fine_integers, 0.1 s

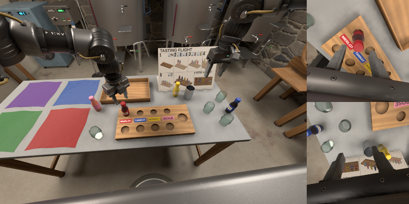R 544 -354 278, 0 0 -100, -2 100 0, 60. L 530 113 169, 0 0 -100, 63 -77 0, 50. Base. Camera 126 -9 617, 63 -7 -77, -12 -99 0
54448,-35367,27795,286,-31408,-13,5970,53029,11343,16905,29567,10532,-9,5021,0,0,0

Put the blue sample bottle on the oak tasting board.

53279,-39763,25721,569,-31402,-17,5970,53411,12080,18721,29926,9378,-263,6021,1,0,0
